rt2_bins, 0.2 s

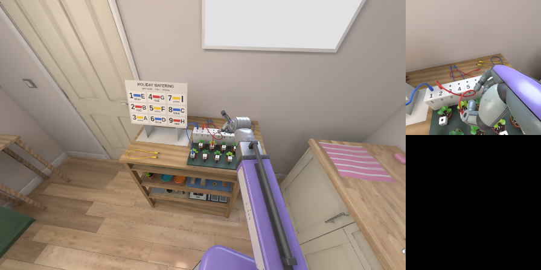R 655 291 1160, 11 64 -76, 94 -33 -14, 7, tips 17 29 104, 18 66 105, 6 36 86, -8 31 78, -18 32 70. Base. Head 18 43. Camera 35 198 1686, 70 23 -68, 31 -95 0

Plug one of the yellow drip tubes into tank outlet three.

0 122 133 160 117 127 133 235 128 128 128 128 128 128 128 128 128 128 128 128 128 128 128 128 128 128 128 128
